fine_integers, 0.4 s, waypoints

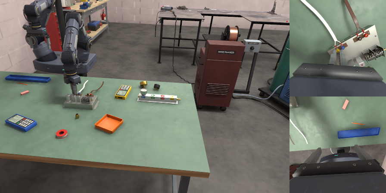R 376 30 260, 0 0 -100, 0 -100 0, 110. L 590 319 57, 0 1 -100, 58 81 0, 9. Base. Camera 1637 842 697, -85 -7 -52, -10 99 3
37643,2989,26037,31394,8,-25,11000,59010,31908,5709,-9606,-29864,-74,873,0,0,0

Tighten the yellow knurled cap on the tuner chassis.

37625,2976,26043,31391,7,-8,11000,58695,31721,5699,-17318,-26168,-71,0,-2,1,0
